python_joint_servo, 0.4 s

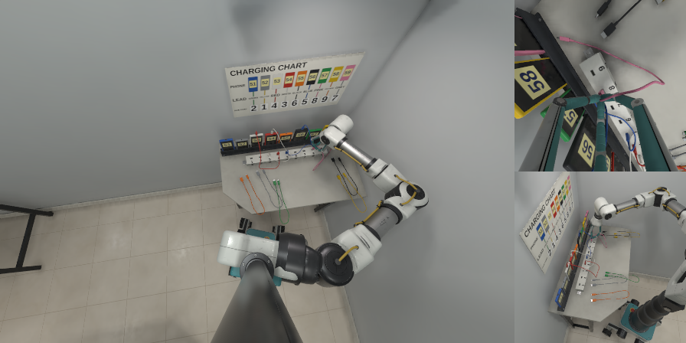R joints 78 49 -89 102 76 -72 -89, 639 -223 85, 18 12 -98, -78 62 -7, 0, tips 0 -5 200, 5 3 201, -2 3 200. Torso joints 432. Base. Camera 38 2 1081, 35 8 -93, 20 -98 -1
arm.servo_j([1.369, 0.862, -1.559, 1.772, 1.326, -1.252, -1.546])
arm.gripper.move(0.000)
arm.move_thumb(0.000, -0.005, 0.200)
arm.move_index(0.005, 0.003, 0.201)
arm.move_middle(-0.002, 0.003, 0.200)
torso.move(0.432)
base.move(0.000, 0.000, 0.000)

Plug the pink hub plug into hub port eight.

arm.servo_j([1.363, 0.857, -1.562, 1.770, 1.320, -1.247, -1.542])
arm.gripper.move(0.007)
arm.move_thumb(0.000, 0.006, 0.196)
arm.move_index(-0.010, -0.006, 0.194)
arm.move_middle(0.011, -0.006, 0.194)
